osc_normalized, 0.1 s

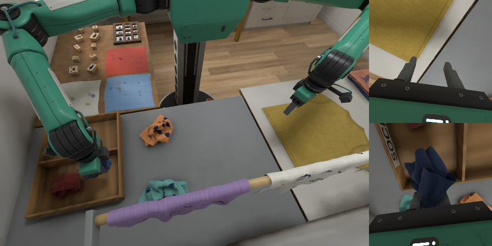R 584 -495 128, 0 0 -100, -100 0 0, 25. L 535 247 182, -1 0 -100, 35 -94 0, 60. Base. Camera 826 -283 719, -50 15 -85, 24 97 3

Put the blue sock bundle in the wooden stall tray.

[-0.003, -0.037, -0.032, 0.000, 0.000, 0.000, 0.56, 0.000, 0.000, 0.000, 0.000, 0.000, 0.000, -0.08, 0.000, 0.000, 0.000]
